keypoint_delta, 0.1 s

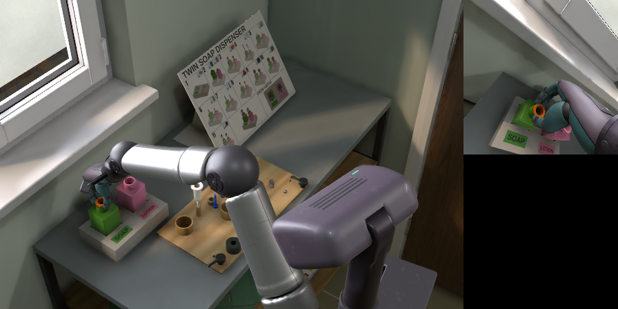R -342 1215 1179, -2 100 0, -74 -1 67, 23, tips 15 27 124, 24 63 126, 6 66 125, -10 43 56, -22 41 51. Base. Camera 1354, -1 67 74, 100 1 0

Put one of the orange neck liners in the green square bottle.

R500500499490500511511500491t501506499i500498499m500497499r500500500l500500500 B500500500
